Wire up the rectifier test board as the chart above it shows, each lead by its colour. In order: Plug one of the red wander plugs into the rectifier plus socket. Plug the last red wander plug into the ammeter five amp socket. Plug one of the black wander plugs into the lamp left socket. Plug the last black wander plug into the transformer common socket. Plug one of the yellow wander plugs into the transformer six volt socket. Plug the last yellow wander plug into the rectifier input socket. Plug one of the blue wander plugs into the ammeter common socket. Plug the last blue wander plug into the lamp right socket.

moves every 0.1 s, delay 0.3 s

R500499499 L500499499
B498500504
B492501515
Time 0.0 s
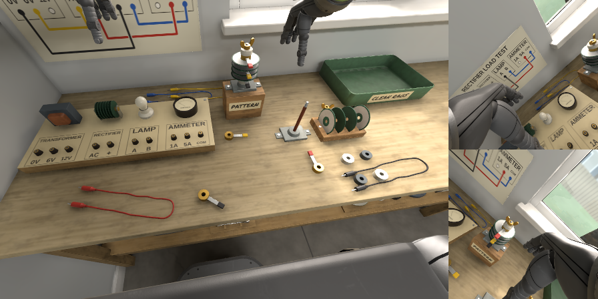C553 R538553355500600500486500599081t513490603i518589604m503590605r489590602l476588586e602515286 L447536342500600500515500401081t513510603i518411604m503410605r489410602l476412586e403497259

B485503529
B477504543
B470504555
B465504565
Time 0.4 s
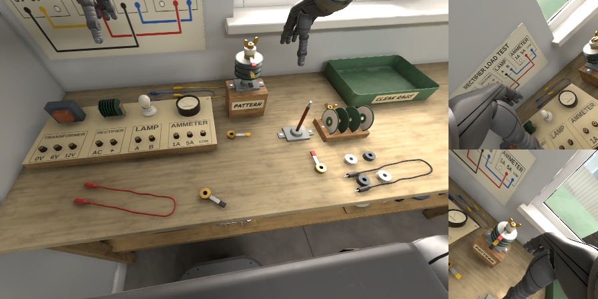C553 R538553354500600499486501599081t513490603i518589604m503590605r489590602l476588586e602515284 L447536341500600499515499401081t513510603i518411604m503410605r489410602l476412586e402497257

B462504571
B460504575
B460504575
B462504572
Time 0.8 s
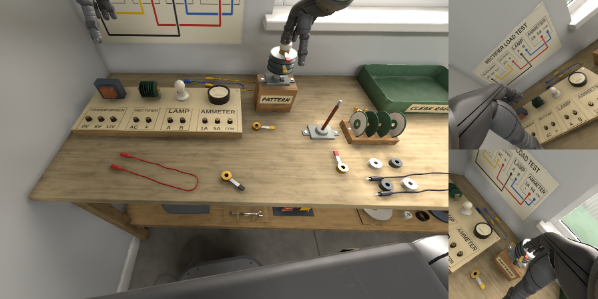C553 R538553354500600500486500599081t513490603i518589604m503590605r489590602l476588586e603515285 L447535341500600500515500401081t513510603i518411604m503410605r489410602l476412586e403497259

L500500499 B465504566
B470504557
L501500500 B476504546
B483503533
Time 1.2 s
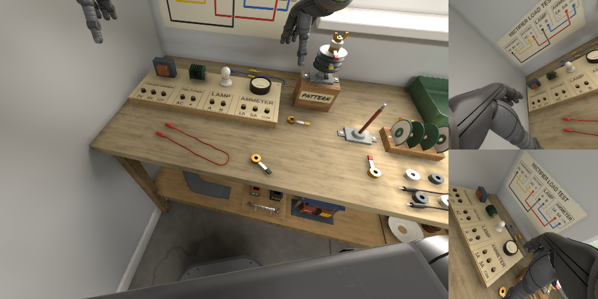C553 R538553355500600500486500599081t513490603i518589604m503590605r489590602l476588586e603515286 L447535342500600500515500401081t513510603i518411604m503410605r489410602l476412586e403498259

B491501518
hold
hold
hold
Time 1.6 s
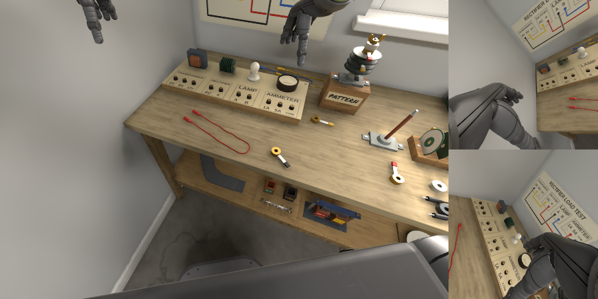C553 R538553355500600500486500599081t513490603i518589604m503590605r489590602l476588586e603515287 L447535342501600500515500401081t513510603i518411604m503410605r489410602l476412586e403498260

hold
R499498496
hold
hold
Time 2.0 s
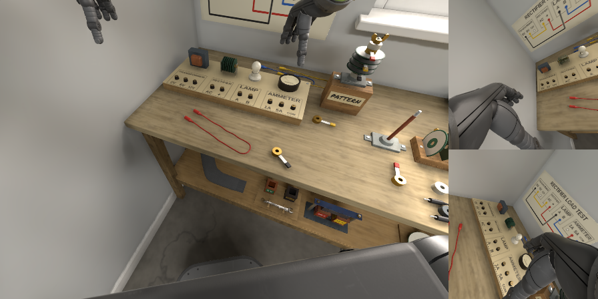C553 R538553355500600500486500599081t513490603i518589604m503590605r489590602l476588586e602515285 L447536342500600500515500401081t513510603i518411604m503410605r489410602l476412586e403497258

hold
hold
hold
hold
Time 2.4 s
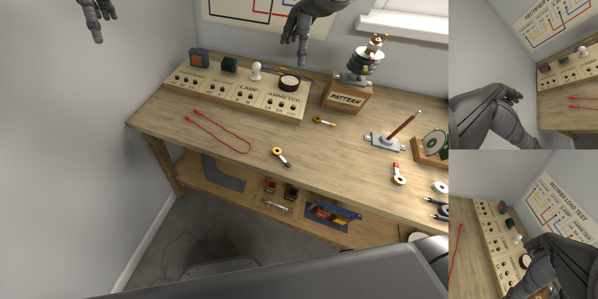C553 R538553355500600500486500599081t513490603i518589604m503590605r489590602l476588586e602515285 L447536342500600500515500401081t513510603i518411604m503410605r489410602l476412586e403497259

Rm500499500
Ri498500500m500487500r500493501l500499501
Ri497500500m500460488r500468497l501483506
Ri496500500m501453471r501447475l505456499
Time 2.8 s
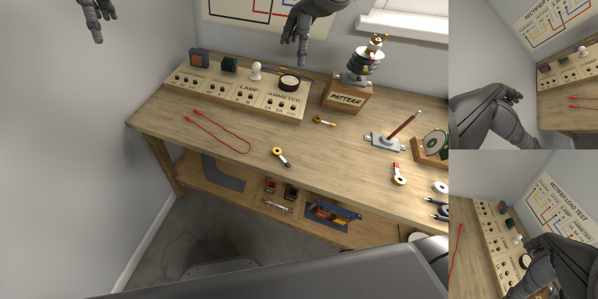C553 R538553355500600500486500599081t513490603i518589604m503589605r489590602l476588586e602515286 L447535342500600500515500401081t513510603i518411604m503410605r489410602l476412586e403497259

Ri497500500m502464460r502455458l506447476
Rm502485469r502477462l504465460
Ri499500500r501495479l502487468
Rl500500485
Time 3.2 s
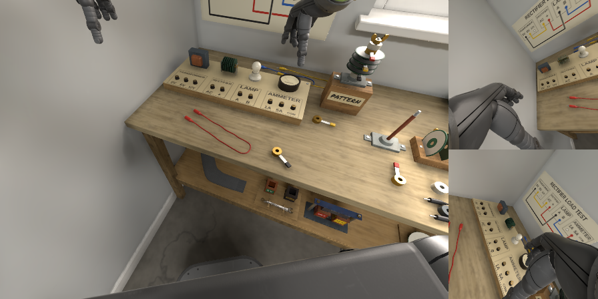C553 R538553355500600500486500599063t513490603i514589604m504541578r491538580l481544585e602515286 L447535342500600500515500401081t513510603i518411604m503410605r489410602l476412586e403497259

Rr500500495l501500496
R490506500500501501500t500505501i500495501l500501497 L503504495501501500500
R471518502501504502500t500509500i500490499 L509511488503503500500
R454530504502508505500t500511495i500489495 L512517484506508500500
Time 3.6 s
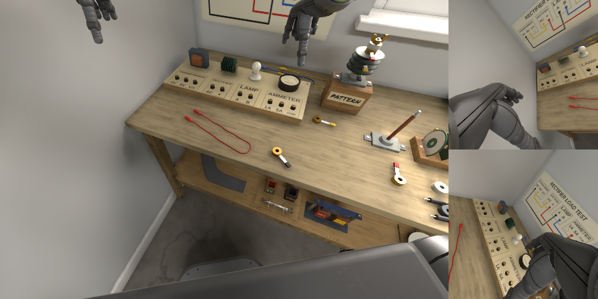C553 R538553355500600500486500599061t513489603i513589604m505537563r492533558l482532552e602515286 L447535342500600500515500401081t513510603i518411604m503410605r489410602l476412586e403497259

R444538505503514509500t500513489i500488488 L511520484511513500500e477518493
R442541505503518512500t500512487i500489488 L508521486514518500500
R443542505504520514500t500512491i500490492e454500532 L507521488516520500500
R444542505504521515500t501511495i501490497e451503532 L508522488515518499500
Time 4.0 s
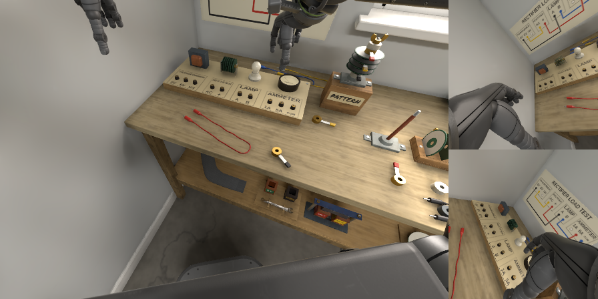C553 R526561356496600501494498600041t513503600i513575599m505537563r492534556l482533550e595513292 L450540338500600506508506400081t513510603i518411604m503410605r489410602l476412586e399499257

R445543505505521515500t501510499i501495500 L509525487510513499500
R446545505504521514500t501504500i501495500 L509523488506508499500
R446547506504521514500t500501500i500495500
R448548506504521514500i500496500
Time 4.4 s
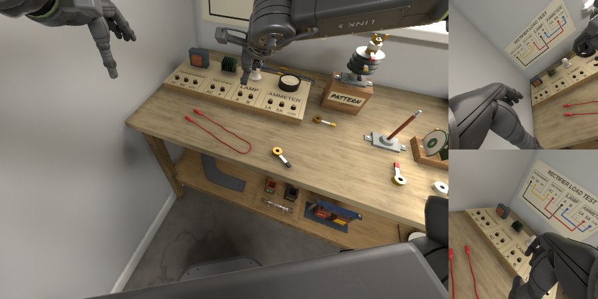C553 R508575359481598508518495598021t514517591i514562592m505537563r492534556l482533550e580514303 L453547335503597523488523403081t513510603i518411604m503410605r489410602l476412586e391507254

R449549505505521515500t500501500
R452552505505521515500
R455555505505522515500t500505499i501495498m500500499r500500499l500500499
R463553505504519512500t500502500i500499500l501500500
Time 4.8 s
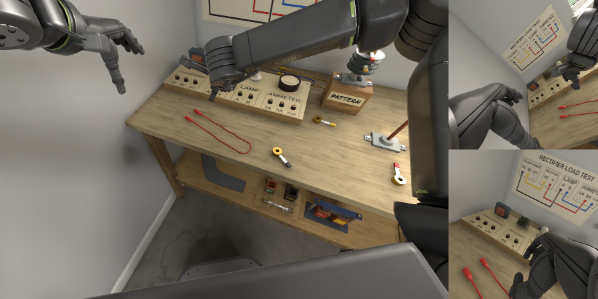C553 R490591361470594518541496591017t514518591i514558592m505537563r492534556l482533550e561522312 L454551333504597524485525404081t513510603i518411604m503410605r489410602l476412586e389509253

R473548504503513509500t500503499i500497499l500500499
R484536503502507505500t501500500i499502501l500500501
R493521502t500499500
Rt500499500
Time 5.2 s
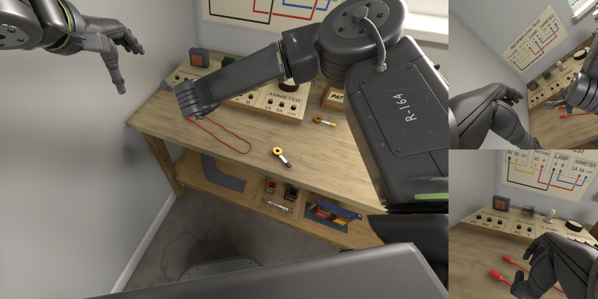C553 R476608364462588529560499580012t514521590i514556591m505537562r492534555l482533550e544537317 L454551333504597524485525404081t513510603i518411604m503410605r489410602l476412586e389509253

Ri500501500
L501500499
hold
hold
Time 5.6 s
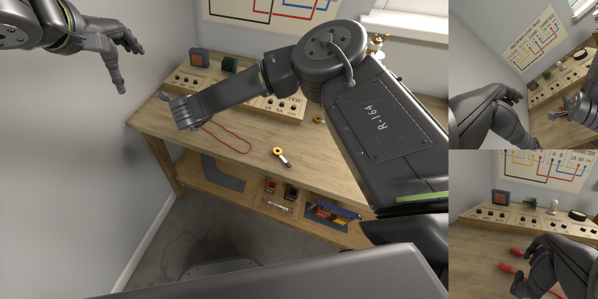C553 R474614364461587531562500578014t514521590i514557592m505537562r492534555l482533551e541542318 L454551333504597524485525404081t513510603i518411604m503410605r489410602l476412586e389509253

hold
R502499499 L502499499
R502498499
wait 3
R495505503500501500500t500497500i500503500
R489511507
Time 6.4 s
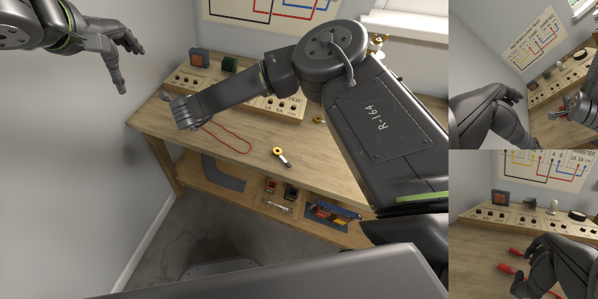C553 R474613364461587531562500578014t514521590i514557592m505537562r492534555l482533551e542541318 L454551333504597524485525404081t513510603i518411604m503410605r489410602l476412586e389509254

R484515510500502500500
R484515510
R489511507
hold
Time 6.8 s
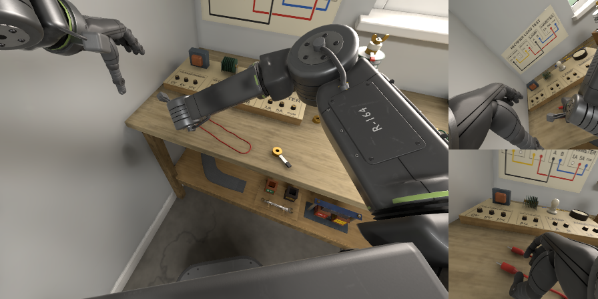C553 R471616366462587531563500578018t514518590i514560592m505537562r492534555l482533551e538544318 L454551333504597524485525404081t513510603i518411604m503410605r489410602l476412586e389509254

hold
hold
hold
hold
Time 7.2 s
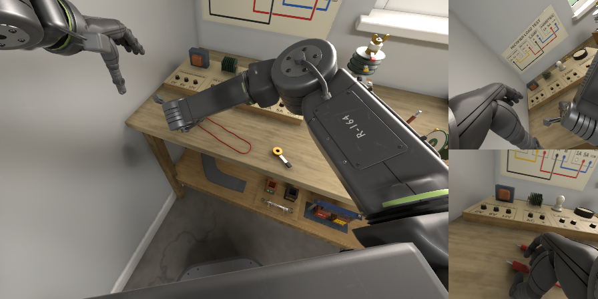C553 R468619368462587532564500577018t514518590i514560592m505537562r492534555l482533551e534548317 L454551333504597524485525404081t513510603i518411604m503410605r489410602l476412586e389509254

R500501499
R501503499
R501505499
R501506499
R501507499
R501507499
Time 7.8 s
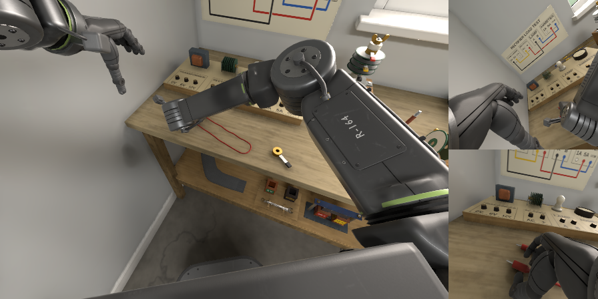C553 R468620368462587532564500577018t514518590i514560592m505537562r492534555l482533551e534548317 L454551333504597524485525404081t513510603i518411604m503410605r489410602l476412586e389509254

R501507499
R501506499
R501506499
R501499499m500500501
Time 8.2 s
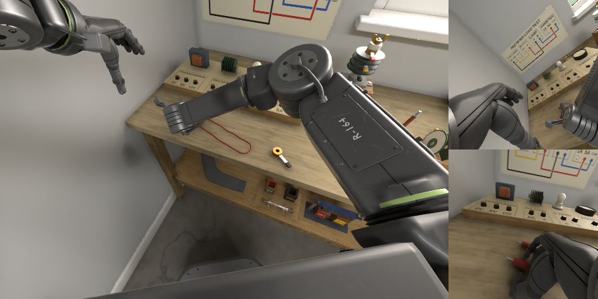C553 R468623368462587532564500577018t514518590i514560592m505537562r492534555l482533551e533550317 L454551333504597524485525404081t513510603i518411604m503410605r489410602l476412586e389509254

Rt499500501i499501501
hold
Rm499500501
hold
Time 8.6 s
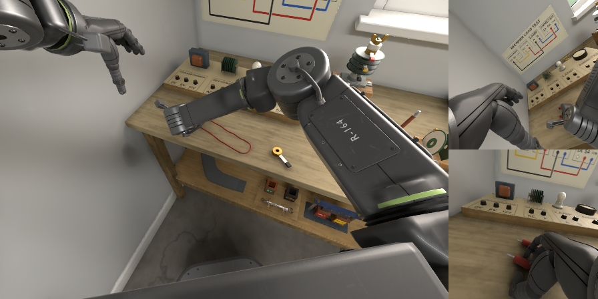C553 R468623369462587532564500577018t515518590i515560591m506537562r492534555l482533551e533550317 L454551333504597524485525404081t513510603i518411604m503410605r489410602l476412586e389509254

Ri499501500m499500501
Rt500503500i500497500m500500501
R501500500t501505500i501495500
Rm501500500
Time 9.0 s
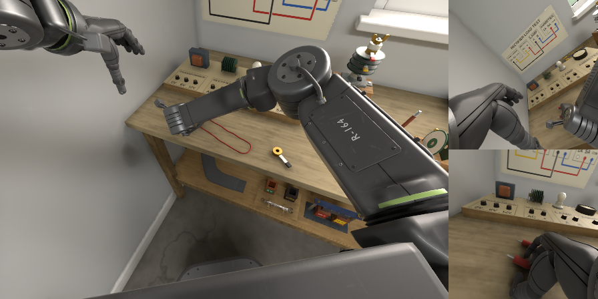C553 R468623368462587532564500577018t514518591i514561592m505537562r492534555l482533551e533550317 L454551333504597524485525404081t513510603i518411604m503410605r489410602l476412586e389509254

Ri500495500
Ri500495500
Rt500501500i501495500
Rt500502500i501495500
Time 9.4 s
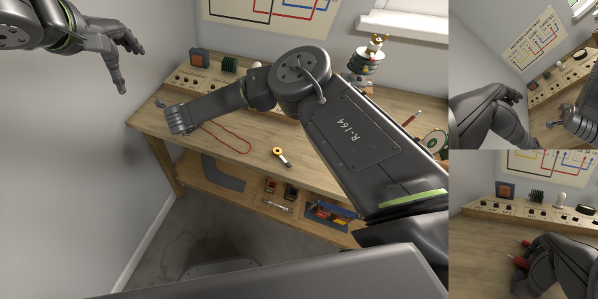C553 R468623369462587532564500577011t515523591i515556592m505537562r492534555l482533551e533550317 L454551333504597524485525404081t513510603i518411604m503410605r489410602l476412586e389509254

Rt500503500i501495500
Rt500504500i500501500
Rt500504500
Rt500499499i500498499
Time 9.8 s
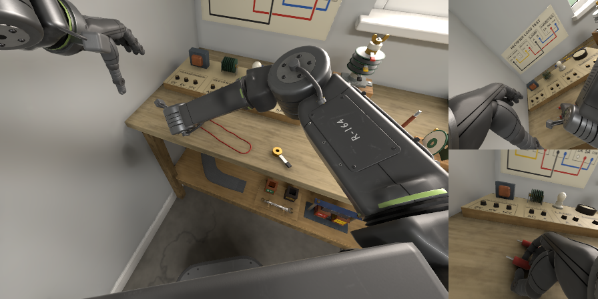C553 R468623369462587532564500577007t515524591i515551592m506536562r492534555l482533551e533550317 L454551333504597524485525404081t513510603i518411604m503410605r489410602l476412586e389509254

Rt500506496i501490495m500500499r500500499l500500498
Rt501513492i503483491m500500497r500500498
Rt502516491i504484490r500500497l501500498
Rt501512494i502488493m500500497l501500498
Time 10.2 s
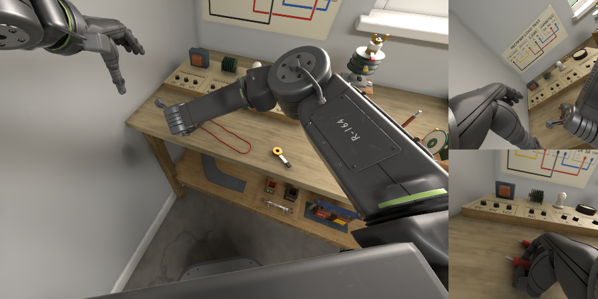C553 R468623368462587532564500577004t515526591i515550592m506537562r492534555l482533550e533550317 L454551333504597524485525404081t513510603i518411604m503410605r489410602l476412586e389509254

Rt501508497i502491496m500500497r500500498
R501498499i501492496r500500498l501500498
R501495499m500500497r500500498l500500498
R501491499t501508496i500491495r500500498
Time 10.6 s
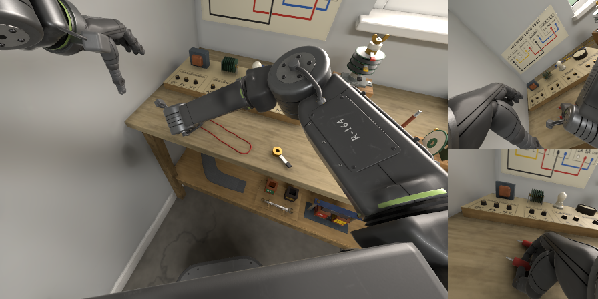C553 R468623368462587532564500577002t515528590i516547591m506537558r492533552l483533548e533550317 L454551333504597524485525404081t513510603i518411604m503410605r489410602l476412586e389509254

R501484499
R501477499m500500498r500501498l500501498
R501471499
R501469499
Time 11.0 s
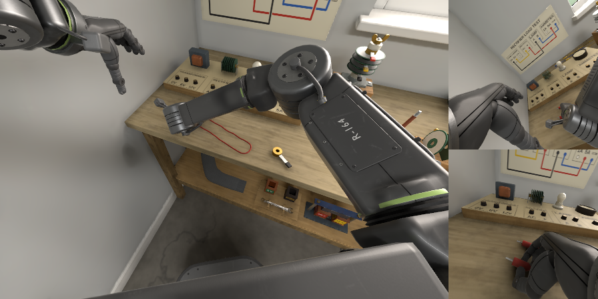C553 R468621368462587532564500577002t515527590i517547591m506537555r492533550l482533546e534549317 L454551333504597524485525404081t513510603i518411604m503410605r489410602l476412586e389509253

R501476499m500501499r500501499l500501499
hold
hold
hold
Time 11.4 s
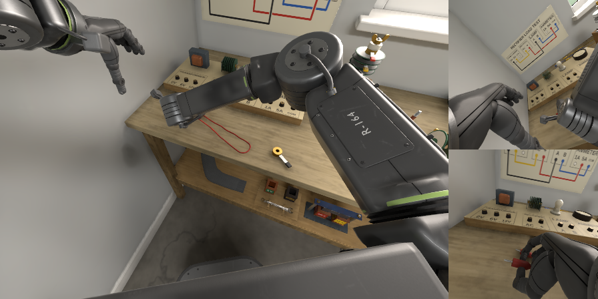C553 R468613368462587532564500577002t514527590i519547591m506537553r492534548l482534544e536543317 L454551333504597524485525404081t513510603i518411604m503410605r489410602l476412586e389509254

Rr499501499
hold
R502493500501497496500
R503483502502492487500
R504474505503486479500
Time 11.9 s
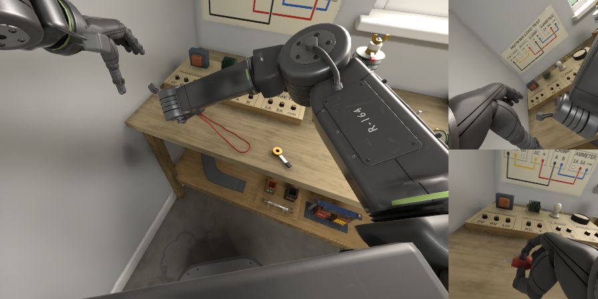C553 R468611368462587532564500577003t514527590i519547591m506538553r491536547l482535543e536542317 L454551333504597524485525404081t513510603i518411604m503410605r489410602l476412586e389509254

R506470508503483475500
R508470510503482473500
R510471512504482473500
R511473514504482473500t502510495i499491494l500500499
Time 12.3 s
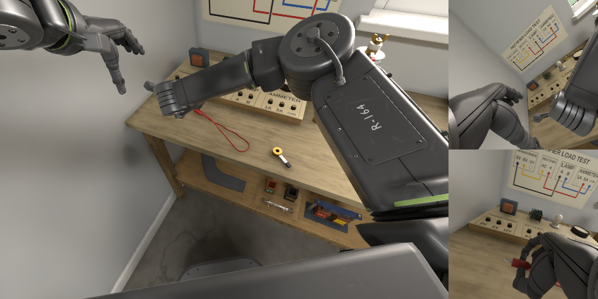C553 R469604370475592530552487584003t514527590i519547591m506538553r491536547l482535543e534537316 L454551333504597524485525404081t513510603i518411604m503410605r489410602l476412586e389509254

R513475515504482473500t502512494i499489493
R514477516503482473500t503514493i500487492
R515479518504482473500t503516491i501485490
R516481519504482473500t503518490i502483488e505496500
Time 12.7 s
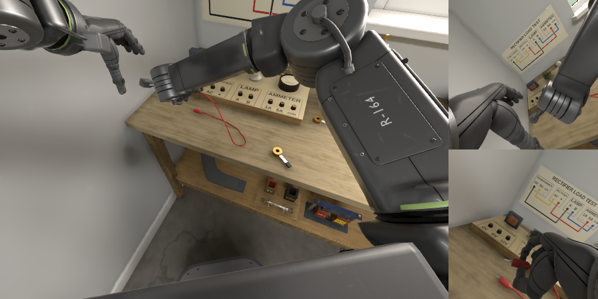C553 R473596374498595531527471592002t514527590i518547591m506538553r491536547l481535543e533530314 L454551333504597524485525404081t513510603i518411604m503410605r489410602l476412586e389509254

R518484520504482473500t502520488i504482487e509500502
R519487520503482473500t502519489e513506505
R520490521503482473500e515509506
R520494521504482473500e517515508
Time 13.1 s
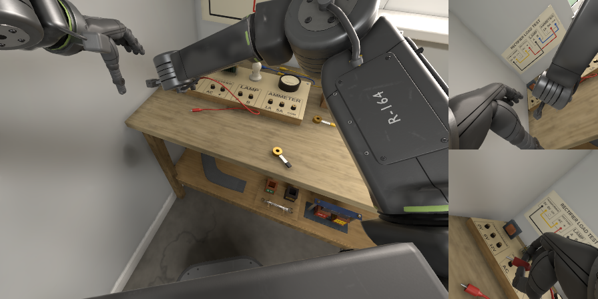C553 R479589381520591536497463593002t515528589i516547591m506538553r491536547l481535542e535527313 L454551333504597524485525404081t513510603i518411604m503410605r489410602l476412586e389509254

R520497522504481473500e517516508
R521502522504481473500e516516507
R521505522504481473500e515515506
R520510521504482473500e514517505
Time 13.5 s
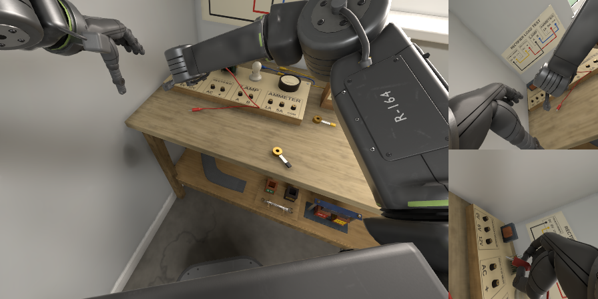C553 R486586389539580546467466588002t515528590i516547591m506538553r491536547l481535542e540531315 L454551333504597524485525404081t513510603i518411604m503410605r489410602l476412586e389509253

R520513520504482473500e512519506
R519518518504482473500e510518505
R518521517504482473500e508517504
R516527515503485478500e506522504
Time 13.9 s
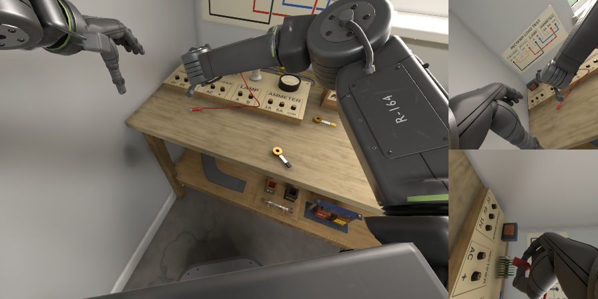C553 R492589396550564558440478577002t515528590i516547591m506538553r491536547l481535542e545536317 L454551333504597524485525404081t513510603i518411604m503410605r489410602l476412586e389509253

R514531514502490486500t501517490i503483488r500501500e505528504
R511529511t501512494i503487492m500500499r500501499l500501500
R508519507t500508496i502491495
R504508502
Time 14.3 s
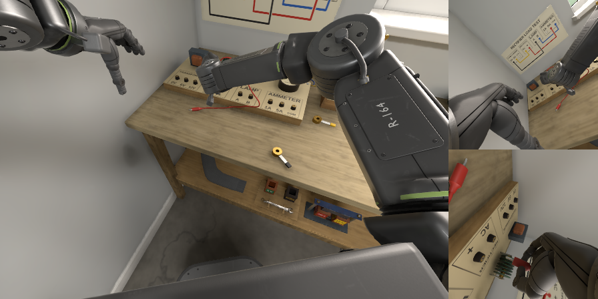C553 R498596402554548569424493564002t515528590i516547591m506538553r491536547l481535542e547542318 L454551333504597524485525404081t513510603i518411604m503410605r489410602l476412586e389509253

hold
Ri497493496
hold
hold
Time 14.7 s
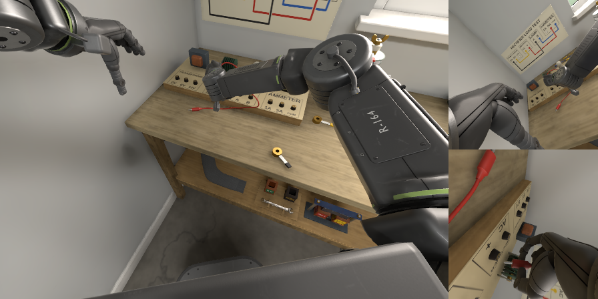C553 R499602404554547570423495563002t512528589i521546591m506538552r491537546l481536542e548547319 L454552333504597524485525404081t513510603i518411604m503410605r489410602l476412586e389509253

Rt503508497i500491495m500500501
hold
hold
hold
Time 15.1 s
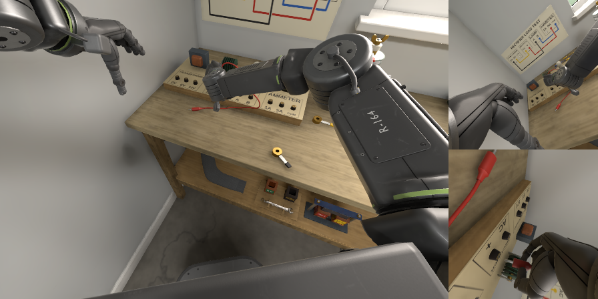C553 R500602404554547570423495563002t513528589i518547592m506538552r491537546l481536542e548547319 L454552333504597524485525404081t513510603i518411604m503410605r489410602l476412586e389509253

hold
hold
hold
hold
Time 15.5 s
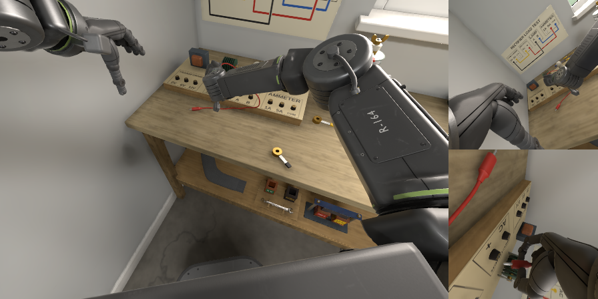C553 R499602404554547570423495563002t513527590i522545591m506538553r491537546l481536542e548547319 L454552333504597524485525404081t513510603i518411604m503410605r489410602l476412586e389509253

R500501499504500499500t504509496r500500501
R500503500508500499500
R500505500511500498500
R500505501512500498500e485505499
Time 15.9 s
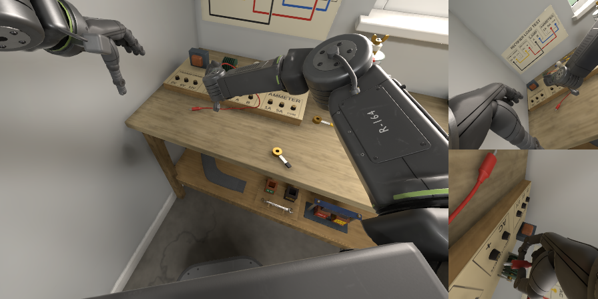C553 R499602404554546570423494563002t513527590i522545591m506538553r491537546l481536542e548547319 L454552333504597524485525404081t513510603i518411604m503410605r489410602l476412586e389509254

R501504500509500499500e486501499
R500501500t504509496i496492494l501499500
hold
Ri496491494
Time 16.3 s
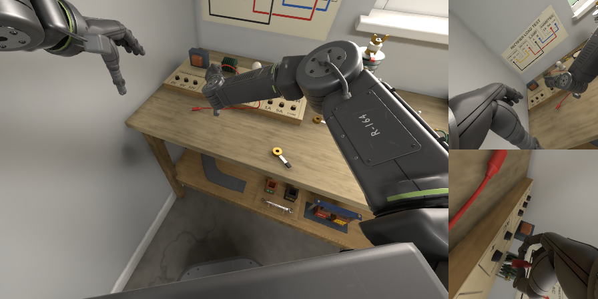C553 R499603405555536575422488562002t514527590i522546591m506538553r491537547l481536542e545549319 L454552333504597524485525404081t513510603i518411604m503410605r489410602l476412586e389509253

hold
Ri497491494
Ri501492495
hold
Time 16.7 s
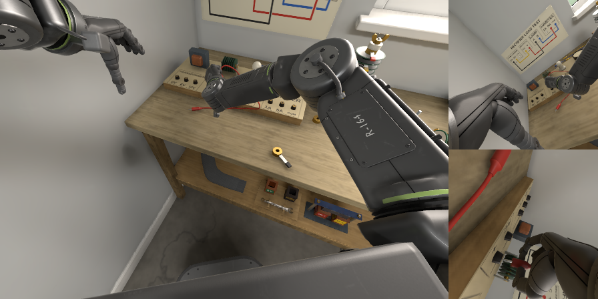C553 R499603405555535576422487562003t516527590i516546591m506538553r491537547l482535543e544548319 L454551333504597524485525404081t513510603i518411604m503410605r489410602l476412586e389509253

hold
hold
hold
R502499498498500496500t499509496e500501500
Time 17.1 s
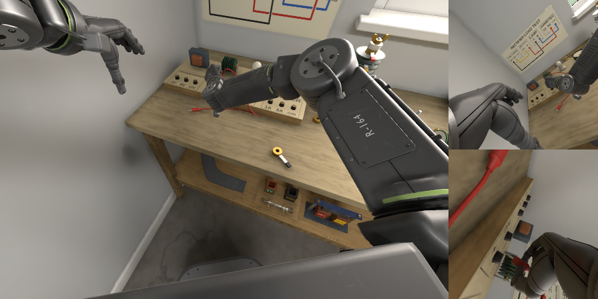C553 R499603405555535576422487562003t517527590i515547591m506538553r491537547l482535543e544548319 L454551333504597524485525404081t513510603i518411604m503410605r489410602l476412586e389509253

R503498498496500492500e501501500
R503498497494500489500
R503498497494500489500
R502498497496500492500
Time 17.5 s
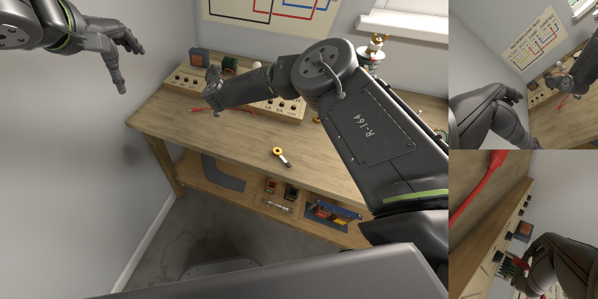C553 R500603405556535575422491562003t517527590i516547591m506538553r491537547l482535543e544548319 L454551333504597524485525404081t513510603i518411604m503410605r489410602l476412586e389509253

hold
R501499499
hold
hold
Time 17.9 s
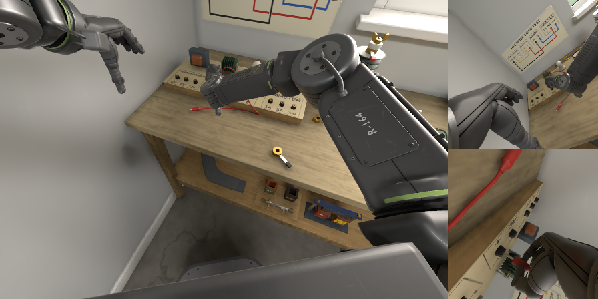C553 R500602404559533574422502562003t516527590i516547591m506538553r491537547l482535543e543546318 L454551333504597524485525404081t513510603i518411604m503410605r489410602l476412586e389509253

Rt499509497i502491495
R501500499499500500500
R500502498498500499500
R500504498497500499500
